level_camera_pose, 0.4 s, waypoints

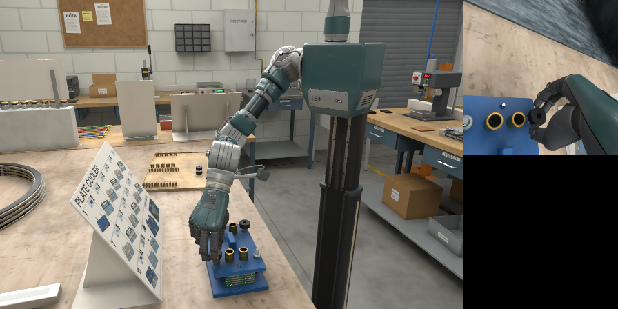R -39 456 650, 0 100 0, -32 0 -95, 26, tips 14 28 124, 24 70 125, 6 69 125, -10 40 62, -21 39 56. Base. Camera 545, 0 32 95, 100 0 0
R490614413500600500468500405026t500500500i500500500m500500500r500500500l500500500 B500500500

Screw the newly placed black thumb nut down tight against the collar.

R489614412499600499546500411027i500499500m500499500l501500500
